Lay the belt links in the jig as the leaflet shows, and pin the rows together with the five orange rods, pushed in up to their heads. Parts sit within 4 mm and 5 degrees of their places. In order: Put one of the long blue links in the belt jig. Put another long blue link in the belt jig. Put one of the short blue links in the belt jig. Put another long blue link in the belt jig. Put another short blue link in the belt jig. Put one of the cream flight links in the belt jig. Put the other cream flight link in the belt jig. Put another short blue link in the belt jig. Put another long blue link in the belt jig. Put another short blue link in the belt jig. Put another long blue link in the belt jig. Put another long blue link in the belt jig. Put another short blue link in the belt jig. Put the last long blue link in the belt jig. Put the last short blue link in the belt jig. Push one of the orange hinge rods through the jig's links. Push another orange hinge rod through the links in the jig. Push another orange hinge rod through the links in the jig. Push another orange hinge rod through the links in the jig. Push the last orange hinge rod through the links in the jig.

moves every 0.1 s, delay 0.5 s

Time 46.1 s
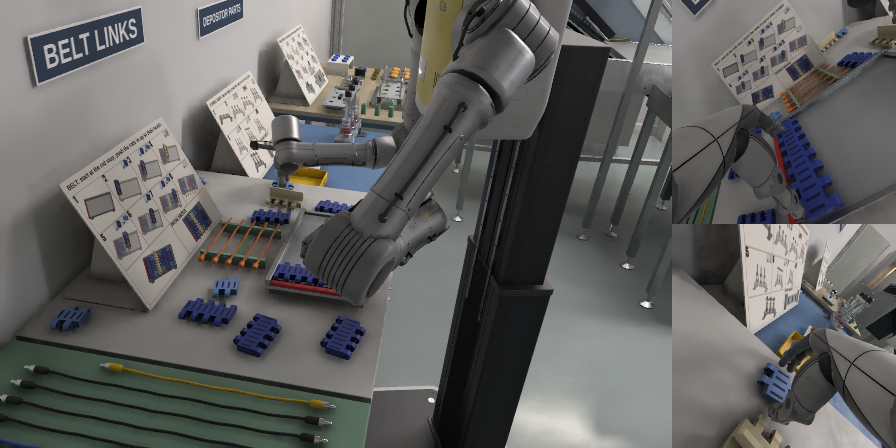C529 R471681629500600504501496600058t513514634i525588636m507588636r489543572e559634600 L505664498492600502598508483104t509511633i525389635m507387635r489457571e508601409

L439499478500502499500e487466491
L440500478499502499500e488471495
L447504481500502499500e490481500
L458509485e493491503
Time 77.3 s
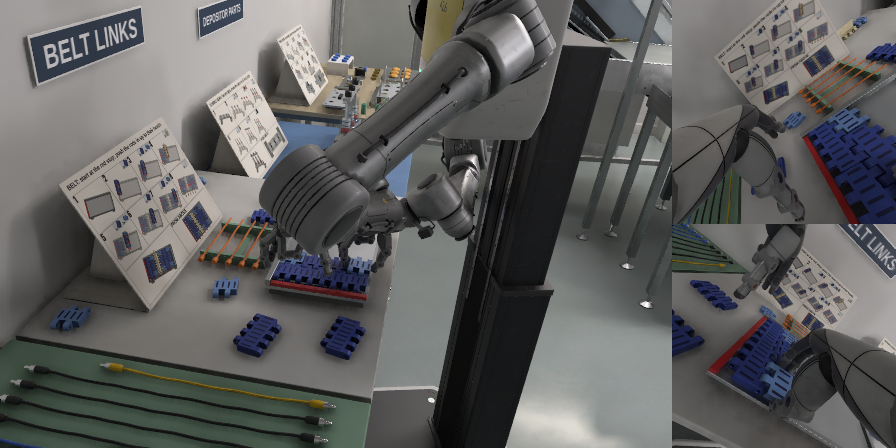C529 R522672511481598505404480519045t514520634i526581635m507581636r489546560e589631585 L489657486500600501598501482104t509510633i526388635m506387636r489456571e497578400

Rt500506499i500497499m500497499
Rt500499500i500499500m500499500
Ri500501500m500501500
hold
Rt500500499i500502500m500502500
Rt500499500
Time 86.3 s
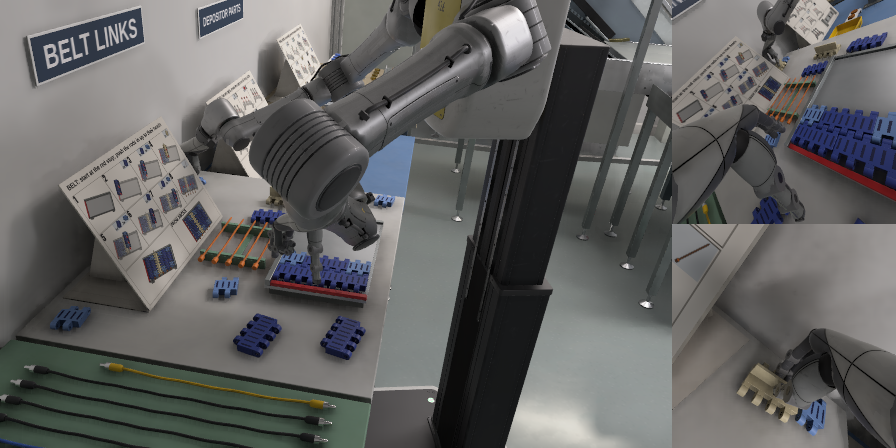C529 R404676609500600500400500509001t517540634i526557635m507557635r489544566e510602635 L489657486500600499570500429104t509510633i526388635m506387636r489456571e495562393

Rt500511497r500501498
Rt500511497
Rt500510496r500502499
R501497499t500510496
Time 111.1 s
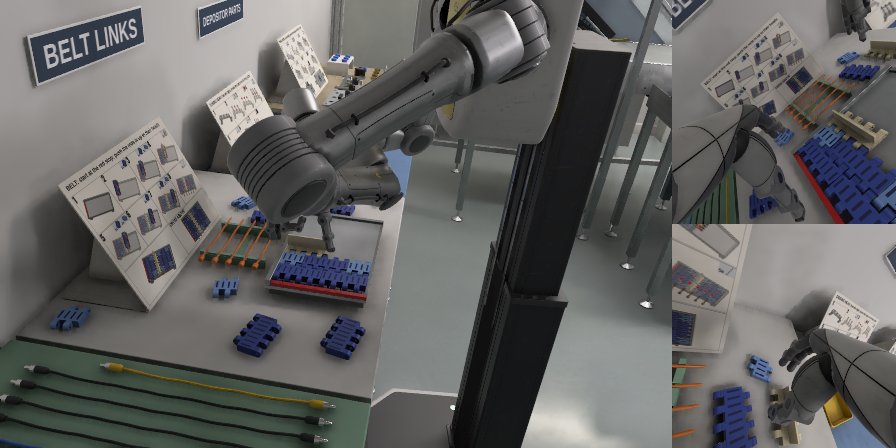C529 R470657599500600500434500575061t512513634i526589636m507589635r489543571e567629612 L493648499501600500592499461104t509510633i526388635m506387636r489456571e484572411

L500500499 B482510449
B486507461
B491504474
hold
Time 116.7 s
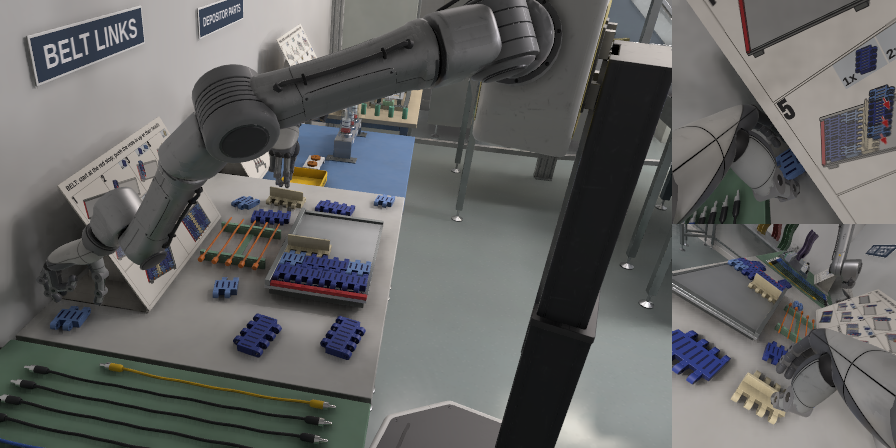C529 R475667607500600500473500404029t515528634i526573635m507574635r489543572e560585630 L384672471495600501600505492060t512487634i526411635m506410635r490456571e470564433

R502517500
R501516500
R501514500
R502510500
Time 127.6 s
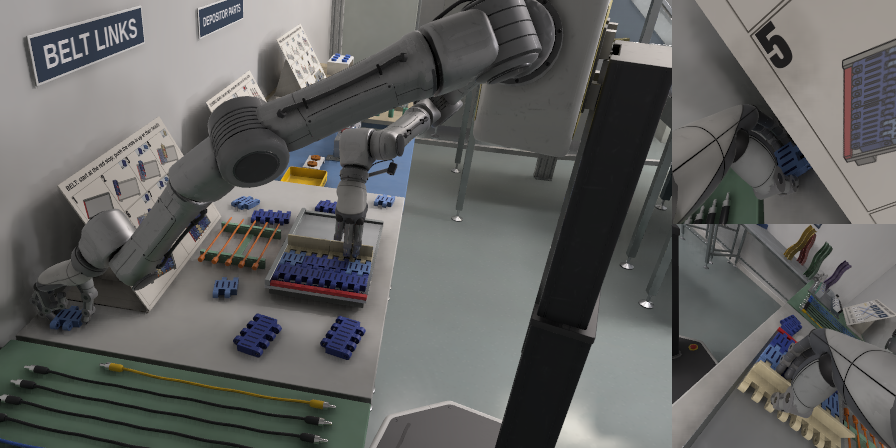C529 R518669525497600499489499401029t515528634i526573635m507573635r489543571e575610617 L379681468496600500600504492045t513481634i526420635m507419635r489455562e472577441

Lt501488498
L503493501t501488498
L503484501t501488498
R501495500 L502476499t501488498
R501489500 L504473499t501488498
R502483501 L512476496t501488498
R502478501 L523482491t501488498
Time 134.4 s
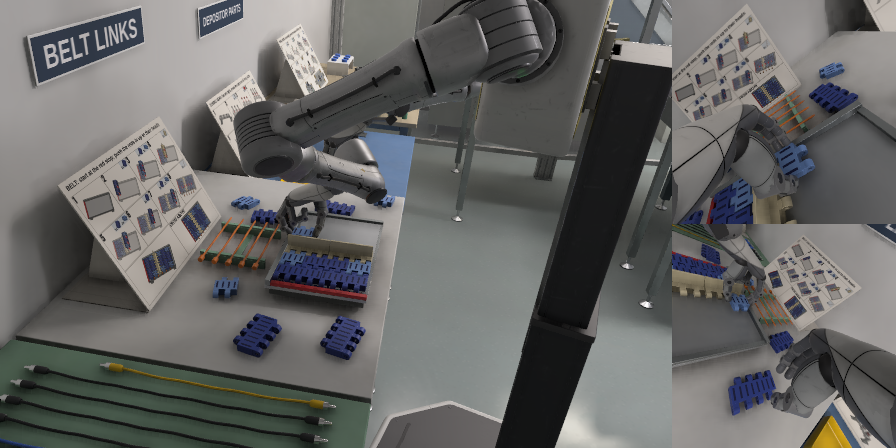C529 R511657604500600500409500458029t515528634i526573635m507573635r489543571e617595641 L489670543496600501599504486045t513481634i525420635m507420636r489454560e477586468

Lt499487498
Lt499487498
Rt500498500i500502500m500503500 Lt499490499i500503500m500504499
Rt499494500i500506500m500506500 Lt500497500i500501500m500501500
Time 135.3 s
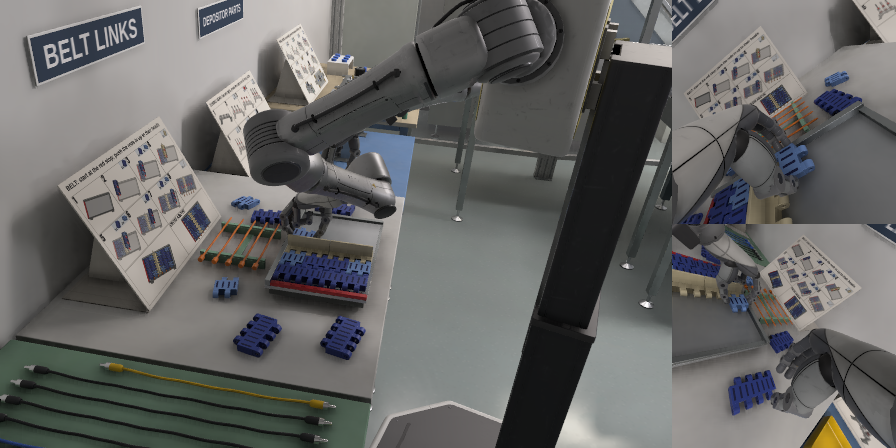C529 R511657604500600500409500458034t515526634i526575635m507576635r489543571e617595641 L490671543481598504597520486046t513482634i525420635m507420636r489454560e479590471

Rt498489499i500511500m500511500 Lt499506500i500492500m500492500r500501503
Rt498489500i500511500m500511500 Lt499505500r500501506
Rt498489500i500511500m500511500 Lt500502500r500501506
Rt498489500i500511500m500511500 Lr500501506
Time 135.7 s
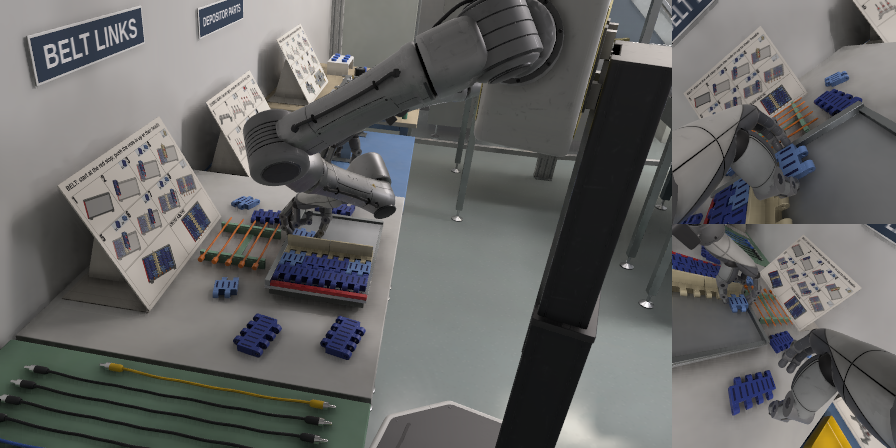C529 R511657604500600500409500458057t513515634i526587635m507588635r489543571e617595641 L489671543481598504597520486048t513484634i525419635m507419636r489454560e479590471

Rt499491499i500509499m500510500 Lr500501505
Lr500502504
Ri500502500 Lr500501503
hold
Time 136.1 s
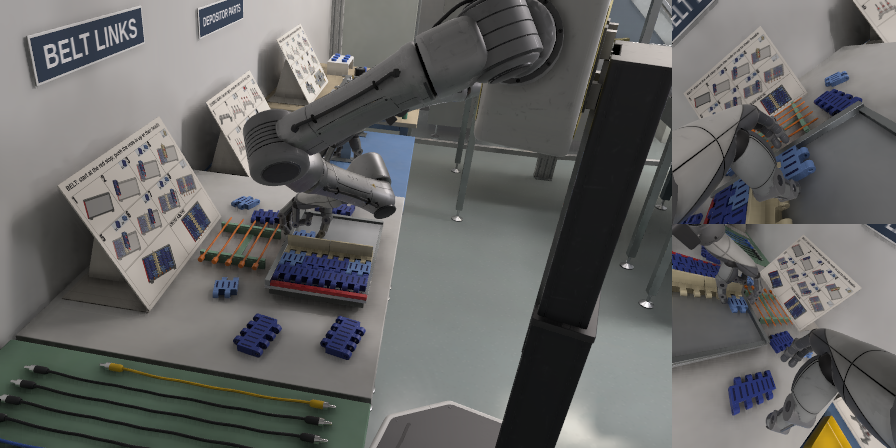C529 R511657604500600500409500458088t510499634i526603635m507603635r489543571e617595641 L489671543481598504597520486061t512488634i525412635m507411636r489455565e479590471

hold
hold
hold
R500500498500501500500 L500498499
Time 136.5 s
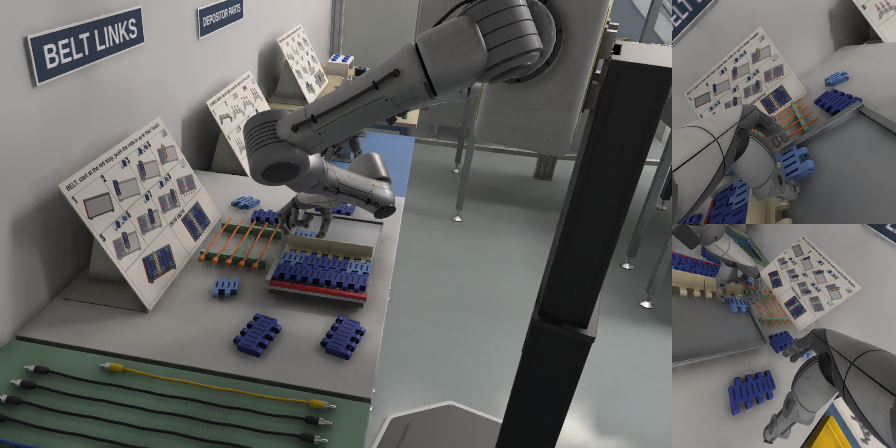C529 R511657604500600500409500458104t509491633i526612634m507613635r489543571e617595641 L489671543481598504597520486060t512488634i525411635m507411636r489456570e479590471

R500505496500503500500 L500492499
R500511494500506500500 L500483498e495491501
R499513494500515500500 L500474498e492486500
R499512494500525501500 L499468497500499500500e490484498
R500511493501530501500 L493472490e490484491
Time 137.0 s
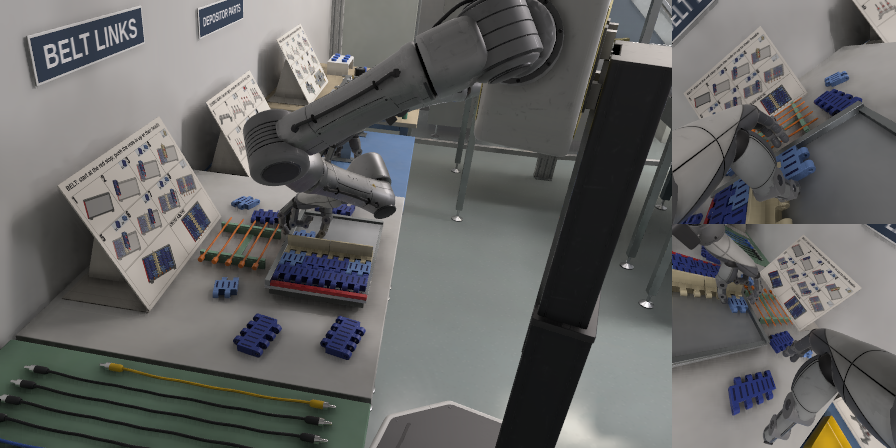C529 R511657604500600500409500458104t509490633i526612635m507613635r489543571e617595641 L489671543481598504597520486060t512488634i525411635m507411636r489456571e479590471

R500510493501530501500 L486481482499498499500e489483481
R499511494501530501500 L474493470499496497500e489482468
R499512494501529501500 L465502460499494496500e489481458
R499514493502522501500 L458508453499494495500e491479451
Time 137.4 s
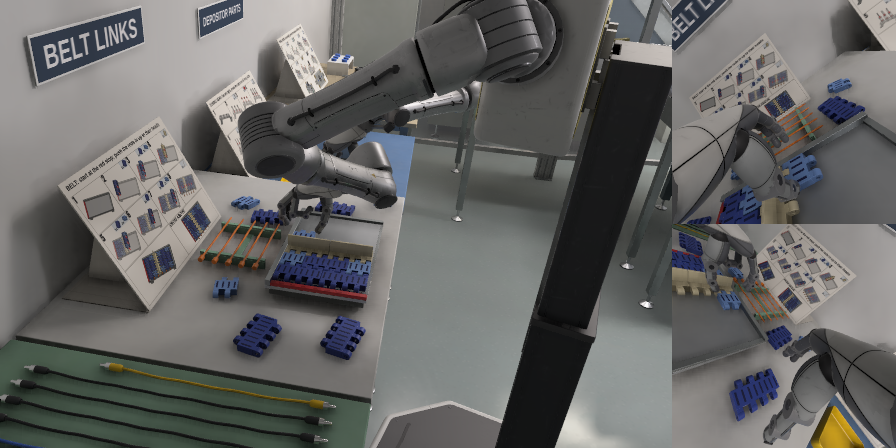C529 R511662602500600499402500479104t509490633i526612635m507613635r489543571e619606633 L489662542481598505597520487060t512488634i525411635m507411636r489456571e476585470

R499514493502514500500 L456510450500493495500e495479450
R500509496501507500500 L455511449500493495500e498478451
L456512450499493495500e501480455
R501500500 L460514455499495495500e503484464
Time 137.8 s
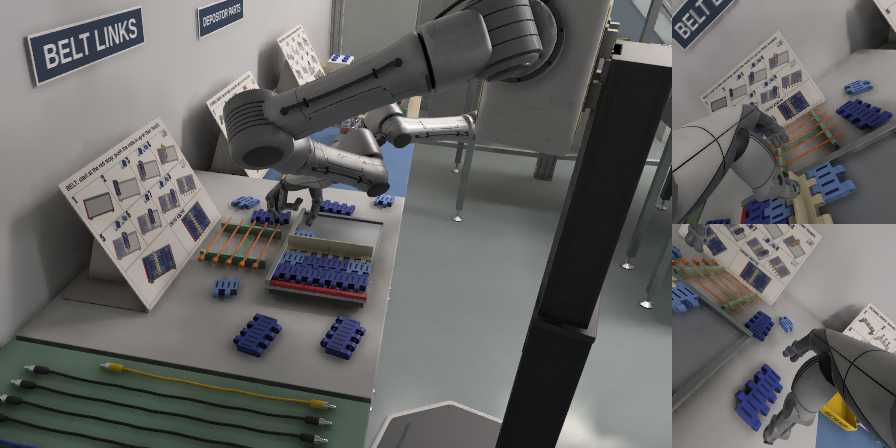C529 R510667600499600499401499516104t509490633i526612635m507613635r489543571e622618618 L481657533483599503598517490060t512488634i525411635m507411636r489456571e473580462

L468516463500496497500e504491474
L479517475e504500486
L489517486500499500500e503505495
L496510495
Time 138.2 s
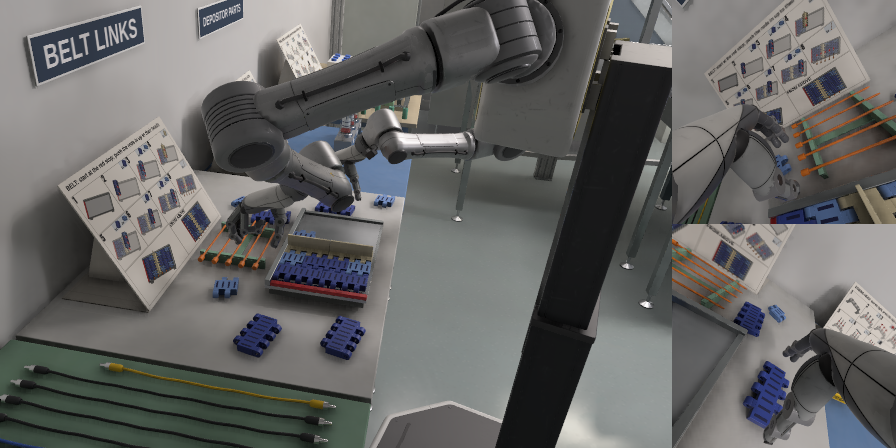C529 R510671598498600500406498534104t509490633i526612635m507613635r489543571e622626605 L460663510492600500600508501060t512488634i525411635m507411636r489456571e470570437

L500503499
hold
hold
hold
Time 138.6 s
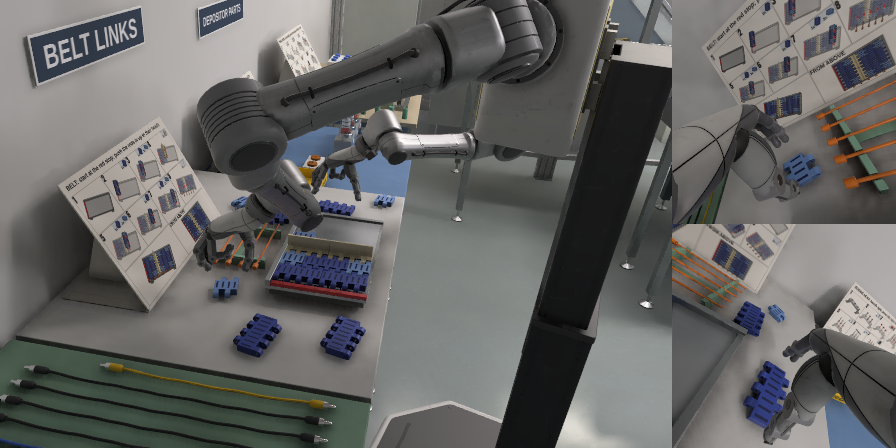C529 R510671598498600500406498534104t509490633i526612635m507613635r489543571e621627605 L450670499495600500600505504060t512488634i525411635m507410636r489456571e472567430

hold
hold
R501500501 L502499501
R501500502
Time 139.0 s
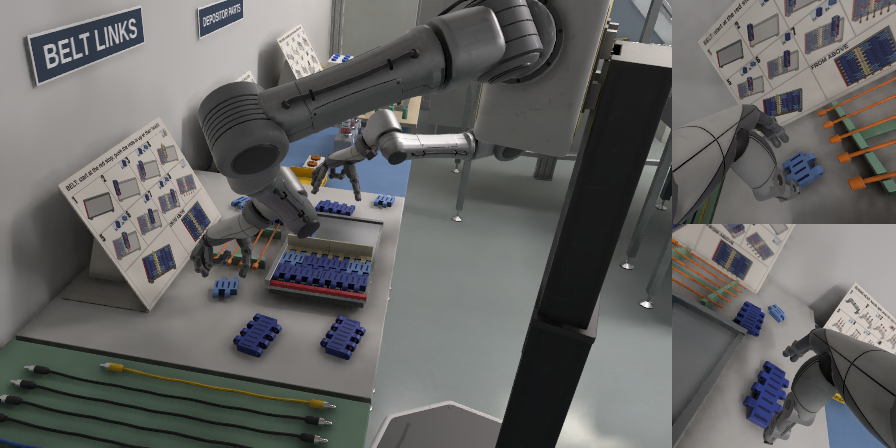C529 R510671598498600500406498534104t509490633i526612635m507613635r489543571e621626605 L450671499495600500600505505060t512488634i525411635m507410636r489456571e472569430

L501499501
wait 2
R501505500
R500512500501500501500
R500517500
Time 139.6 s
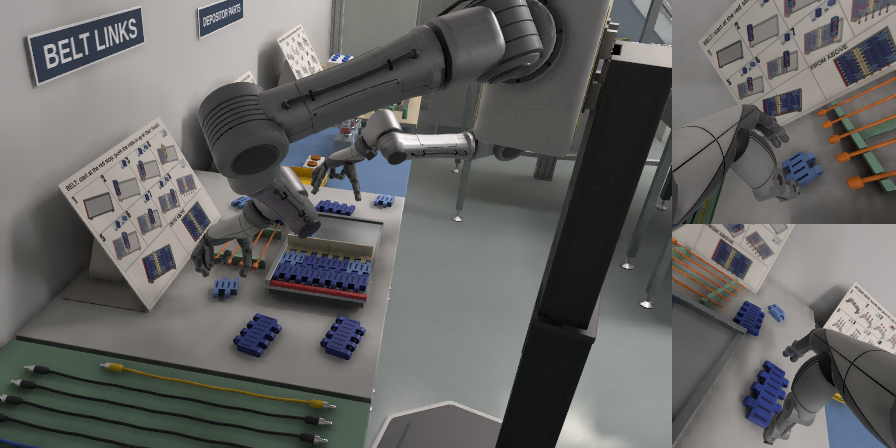C529 R510672599498600500406498534104t509490633i526612635m507613635r489543571e621626605 L450671499495600500600505505060t512488634i525411635m507410636r489456571e472569430

R501517500
R502514500
R502510500
R501505500
R501501500
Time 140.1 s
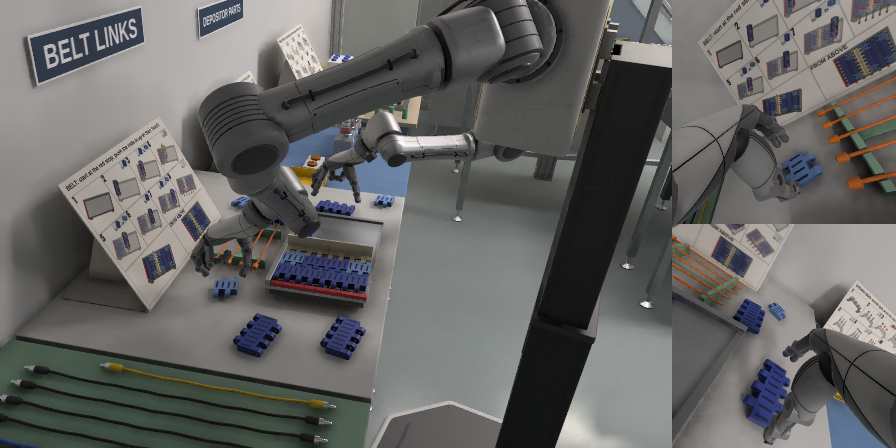C529 R509675599498600501406497534104t509490633i526612635m507613635r489543571e622627604 L450672499495600500600505505060t512488634i525411635m507410636r489456571e472569430

hold
hold
Rt501507501i500497501m500496500
R501500500t501508501i500495500m500495500
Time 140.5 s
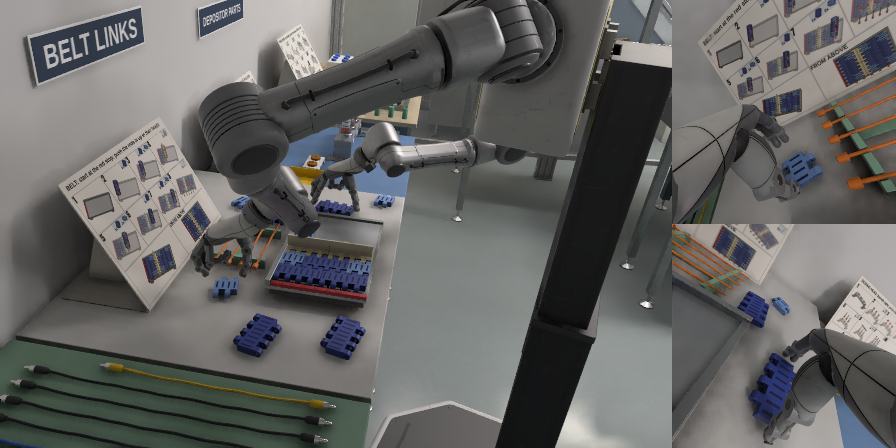C529 R509681599498600501406497534104t509490633i526612635m507613635r489543571e622628602 L450671499495600500600505505060t512488634i525411635m507410636r489456571e472569430

Ri500496500m500495500
Rt500501500i500501500m500494500
Rt500503501i500499501m500498501
Rt500508501i499496501m500497500r500500499
Rt501514502i499493502m500496501r500500497
Rt501515502m500495501
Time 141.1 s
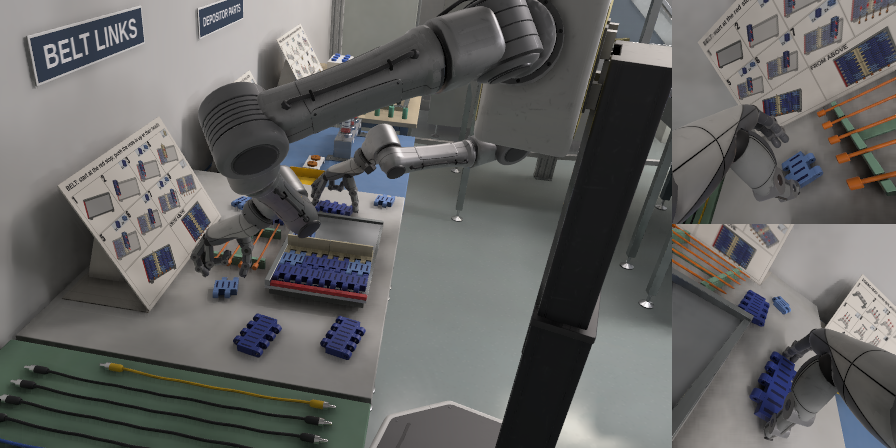C529 R509681599497600501406497534099t510495634i526610636m507610635r489543571e622628602 L450671499495600500600505505060t512488634i525411635m507410636r489456571e472569430

Rt500515502r500500497
Rt500514502m500495500r500500497
Rt500513502i500494501r500500497
Rt500513501r500500497
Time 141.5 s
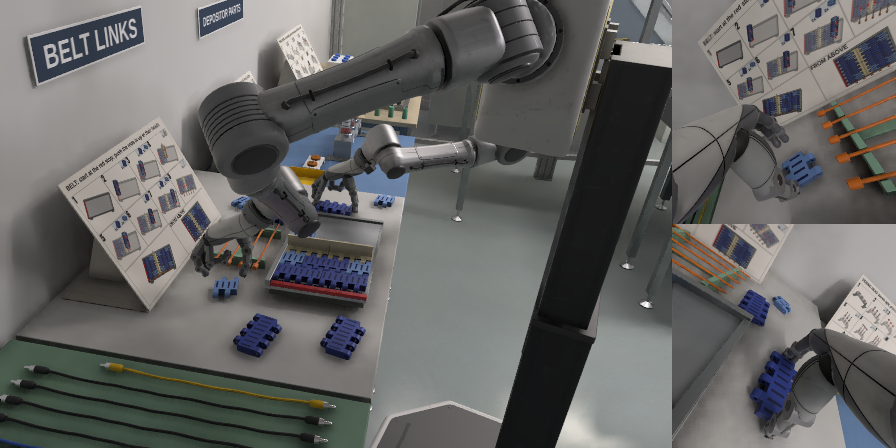C529 R509681599497600501406497534097t510495633i526608636m507608635r489543571e622628602 L450671499495600500600505505060t512488634i525411635m507410636r489456571e472569430

Rt500513501r500501497
Rt500513501i500495501r500501497
R501495500t500513501m499494500r500501497
R501487500t500513501
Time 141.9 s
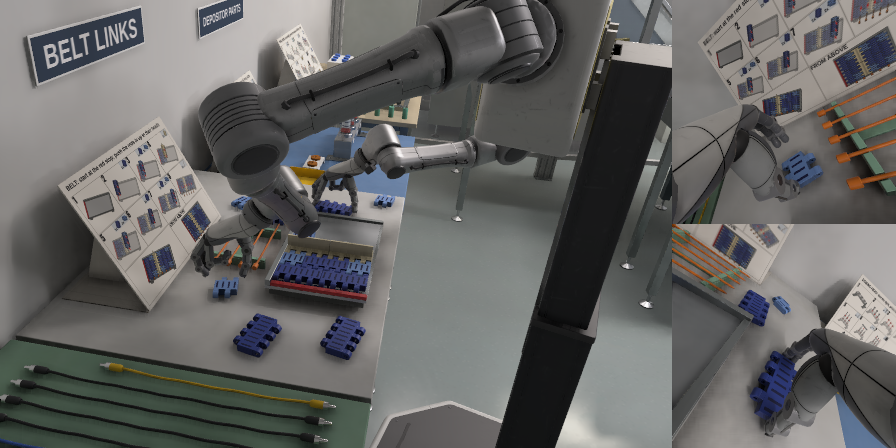C529 R509681599497600501406497534096t510497634i526609636m507608636r489543567e622628602 L450671499495600500600505505060t512488634i525411635m507410636r489456571e472569430

R501480500t500513501r500501498
R501475499500499500500t500513501
R501476493t500512502r500502499
R501481484500498500500t500512502
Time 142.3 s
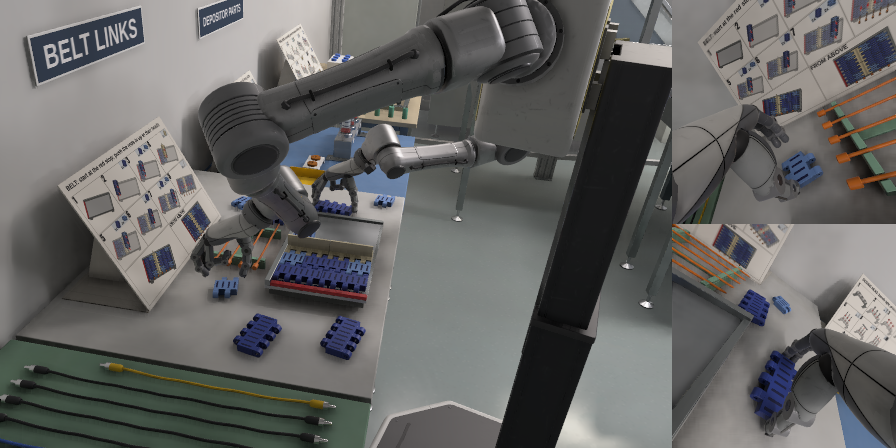C529 R509681599498600501406497534096t510497634i526608636m507608635r489544563e622628602 L450672499495600500600505505060t512488634i525411635m507410636r489456571e472569430

R501487470500497500500t500512502
R502491456500496500500t500513501m500494501
R502494445500494500500t500513501
R502496438500493500500t500513501
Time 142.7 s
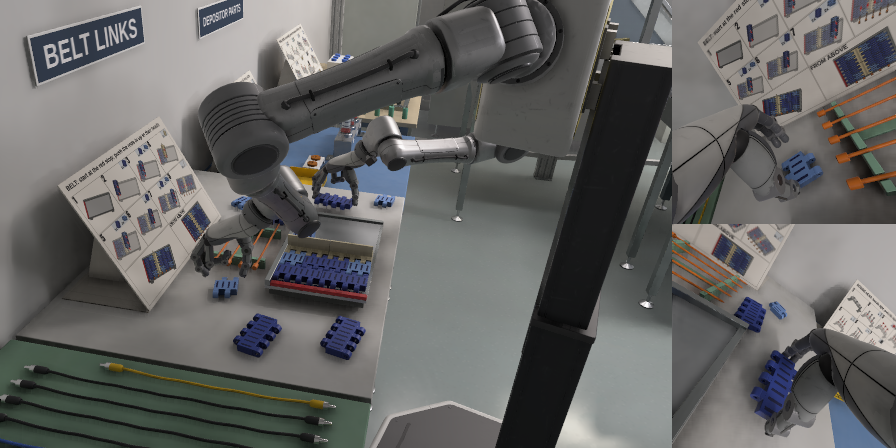C529 R509674599497600501406497533095t510497634i526609636m507608635r489545561e622627604 L450672499495600500600505505060t512488634i525411635m507410636r489456571e472569430

R502496437500493500500t499512501e488510474
R503497439500494500500t499512501e487508474
R502498447499495500500t499512501
R502501456t499512501
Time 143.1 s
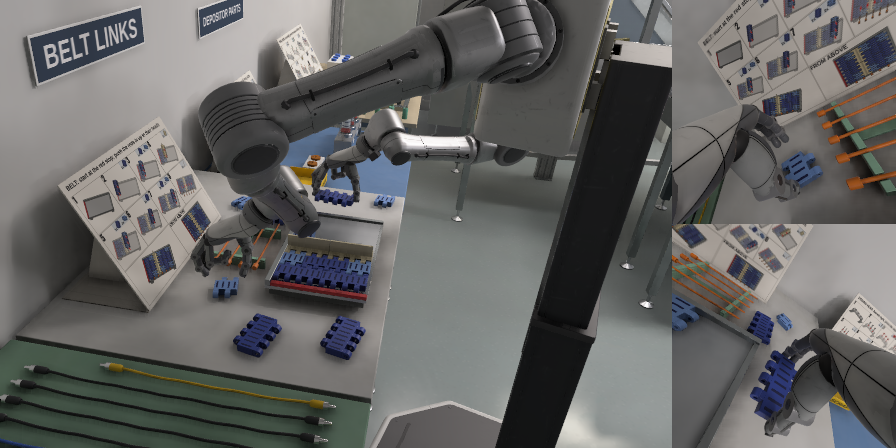C529 R509668587497600501405497530096t510497634i526609636m507608635r489547560e620629600 L450671499495600500600505505060t512488634i525411635m507410636r489456571e472569430

R501503468t499512501
R501505480t499512501
R501504490t499512501
Rt499512501
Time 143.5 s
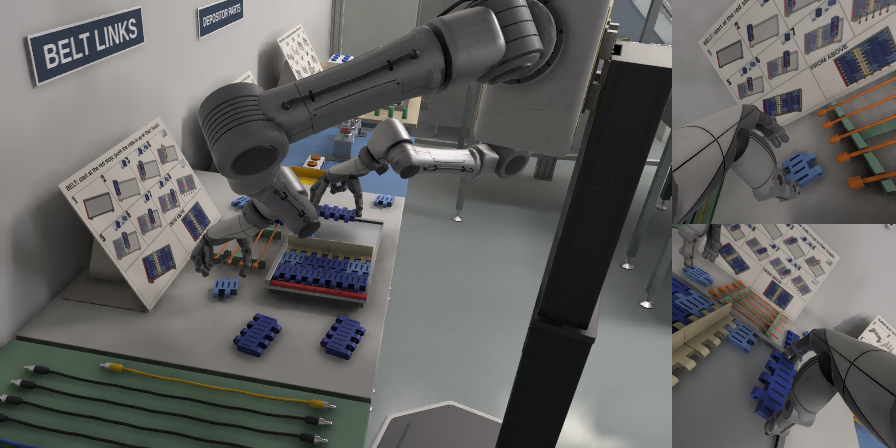C529 R510666562497600502402496521096t510497634i526609636m507608635r489547560e616633588 L450672499495600500600505505060t512488634i525411635m507410636r489456571e472569430

Rt499512501
Rt499512501
Rt499512501
Rt499512501
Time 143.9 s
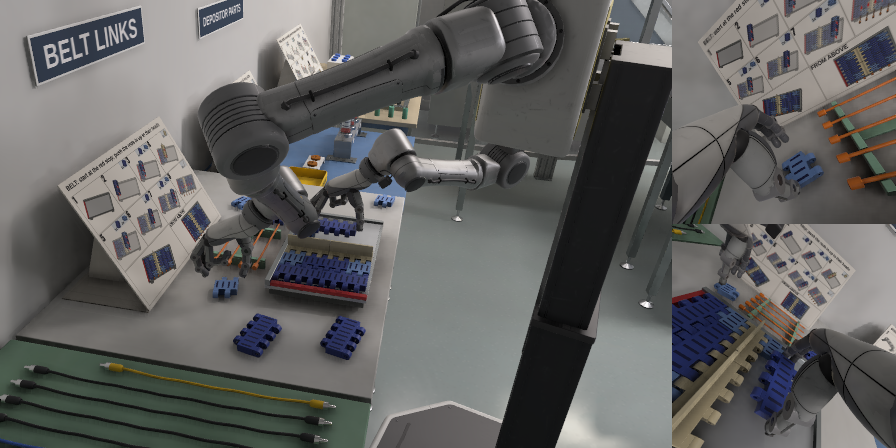C529 R510668547497600501402497518096t510497634i526609636m507608635r489547560e614635579 L450672499495600500600505505060t512488634i525411635m507410636r489456571e472569430

Rt499512501
Rt499512501
Rt499512501
R501500500501500500500t499512501 L502502501
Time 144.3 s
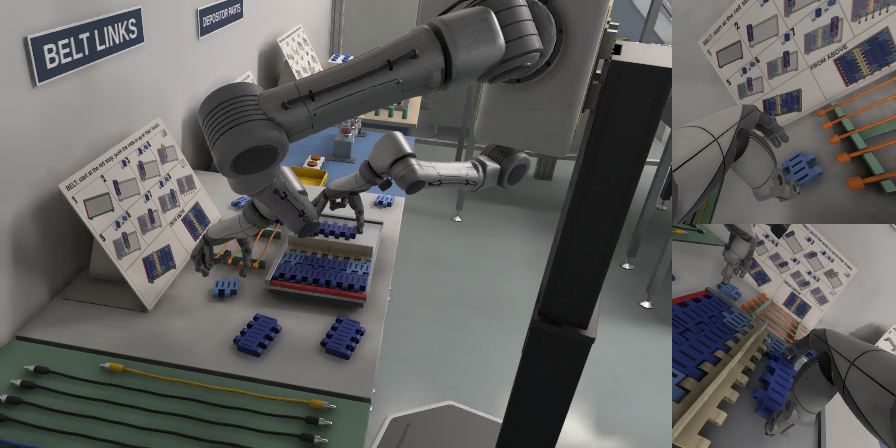C529 R510668546497600501402497518096t510497634i526609636m507608635r489547560e614636578 L450672499495600500600505505060t512488634i525411635m507410636r489456571e472569430

R502501499503500499500t499512501 L502508501
R501502497504501499500t499512501e493500499 L502514501
R500503496t499512501e491500503 L501516501
R499503495t499512501e491499506 L502515501500500499500
R500502494t499512501e491498506 L502512500
R500500493t499512501e491499503 L501507500
R500499492t499512501e493500499 L501503500
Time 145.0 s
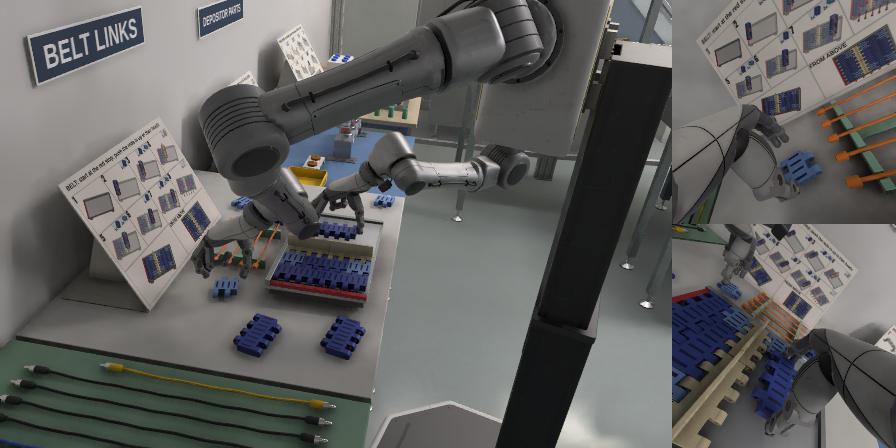C529 R510669546498600502402497518096t510497634i526609636m507608635r489547560e614636578 L450673499495600500600505505060t512488634i525411635m507410636r489456571e472570431

R500499492t499512501
R500499493t499512501
R501501495500500501500t499512501
R502502498500500505500t499512501
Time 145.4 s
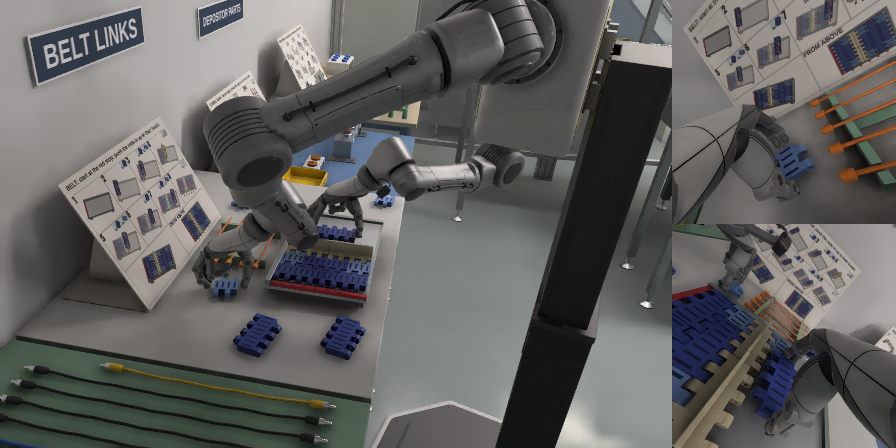C529 R509670543498600505402497519096t510497634i526609636m507608635r489547560e610635580 L450680499496600500600504505060t512488634i525411635m507410636r489456571e474575433

R503502500501500507500t499512501
R504502501501500507500t499512501 L502498501
R503502500501500505500t499512501
Rt499512501
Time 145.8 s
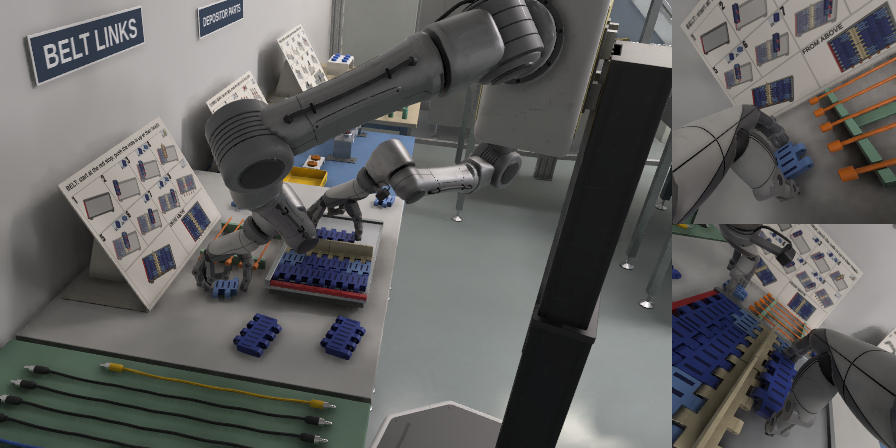C529 R508670540498600505402497519096t510497634i526609636m507608635r489547560e609635578 L450681499496600500600504505060t512488634i525411635m507410636r489456571e474575433

R501500500500500501500t499512501
R501499500t499512501
Rt499512501
Rt499506501i500497501m500497500 Lt501496500i500503500m500504500
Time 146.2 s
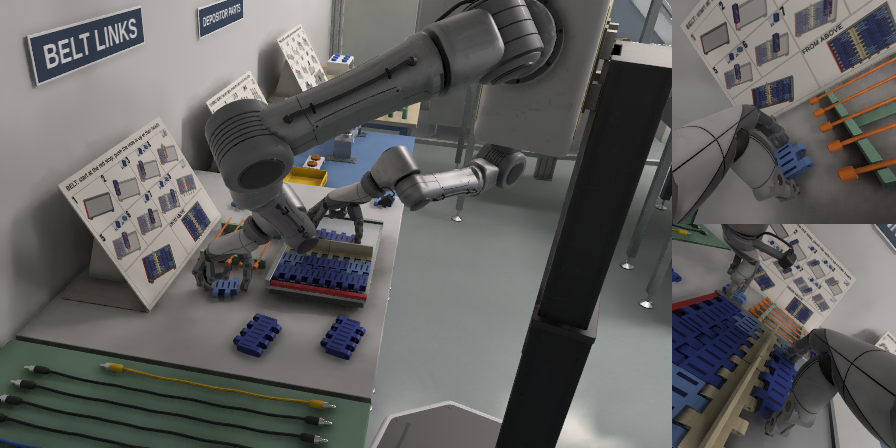C529 R509671540490599506402489519095t510497634i526609636m507608635r489547560e613636578 L450681499496600500600504505060t512488634i525411635m507410636r489456571e474575433

Rt500500501i500499500m500499500 Lt501495500i500505500m500505500
Rt500499500i500501500m500501500 Lm500506500
Lt501496500i500505500m500506500
Rt500500499i500501500m500502500 Lt501496500i500505500m500506500
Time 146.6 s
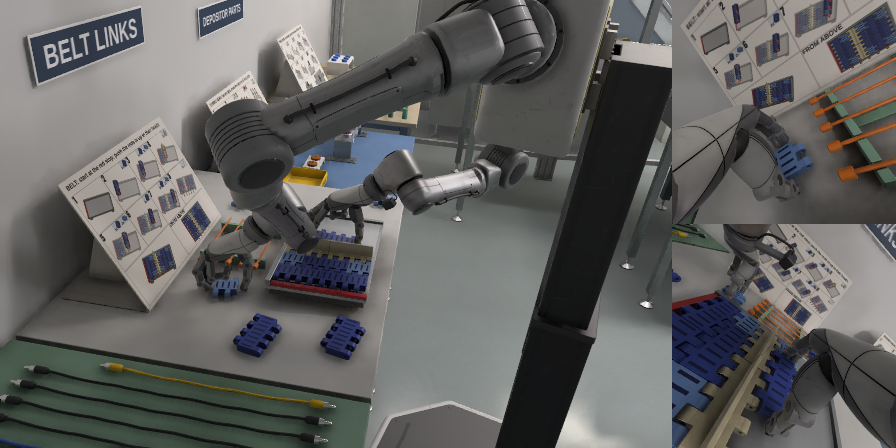C529 R509672540488599506403487519095t510497634i526609636m507608635r489547560e613636578 L450681499496600500600504505060t512488634i525411635m507410636r489456571e474575433

Rt500499500i500501500 Li500505500m500506500
Rt499494500i500502500m500503500r500499502 Lt500501500i500501500m500501499
Rr500499505 Lt500496500i500501500m500502499
Rr500499506 Lt501490499i500502500m500504499r500500497
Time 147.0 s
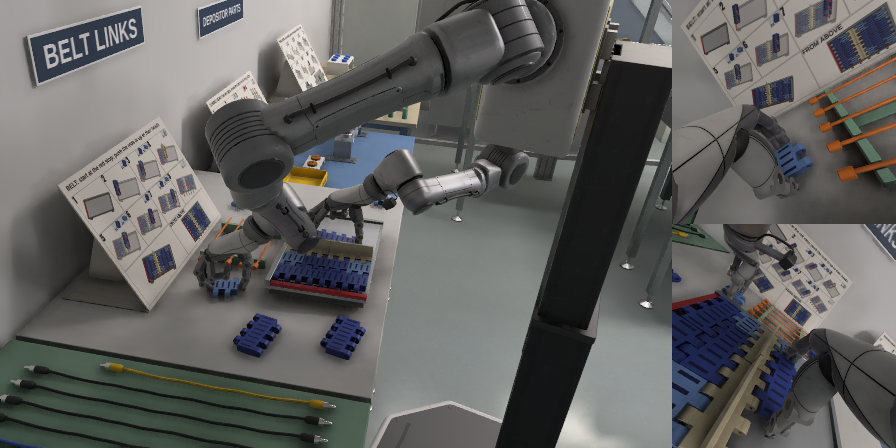C529 R509672540488599506403487519099t510495634i526610636m507610635r489547560e613636578 L450681499496600500600504505050t513483634i525417635m507417636r489456571e474575433

Ri499501500r500499506 Lt501487498i500504499m500506498
Rr500499505 Lt501488498i500505499r500500497
Rr500498504 Lt501488498i500507499m499508498r500500497
Rr500499503 Lt501488498r500500497
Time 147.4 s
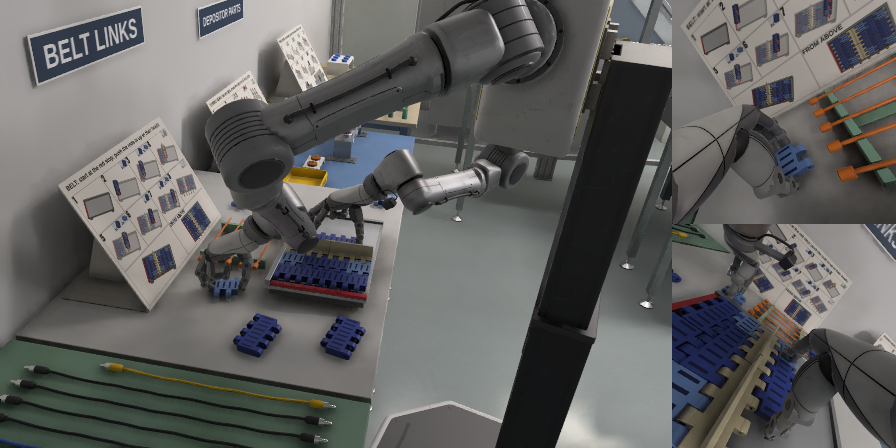C529 R509672540488599506403487519104t509491633i526611635m507612635r489546562e613636578 L450681499496600500600504505048t513483634i525419635m507419635r489456571e474575433

Rr500499502 Lt501488498i499506499r500500497
Lt501488498r500499497
Lt501487498r500499497
Lt501487498r500499497
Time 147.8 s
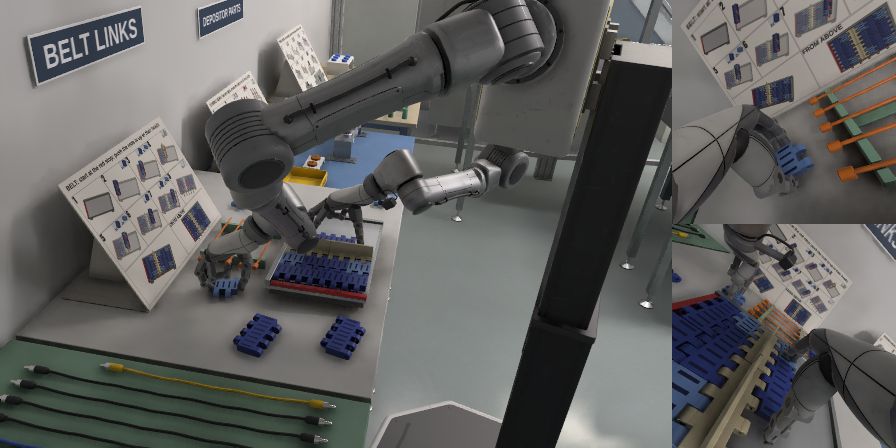C529 R509672540488599506403487519104t509490633i525612635m507613635r489545569e613636578 L450681499496600500600504505045t513481634i526419635m507420635r489456568e474575433

Lt501487498r500499497
Lt501487498
Lt501487498r500499498
L501499500t501487498r500499499
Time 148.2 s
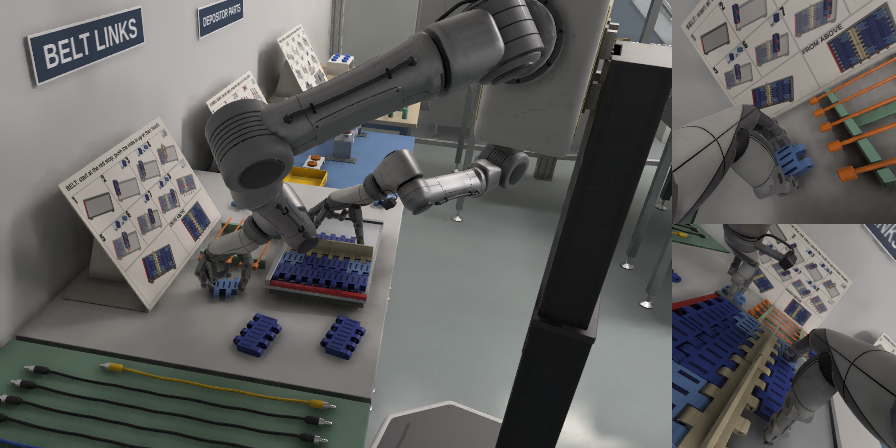C529 R509672540488599506403487519104t509490633i525612635m507613635r489543571e613636578 L450681499496600500600504505045t513481634i525420635m507420635r489456564e474575433

Lt501487498
Lt501487498r500499500
Lt501487498
R501495501 Lt500487498
R501488501 Lt500487498
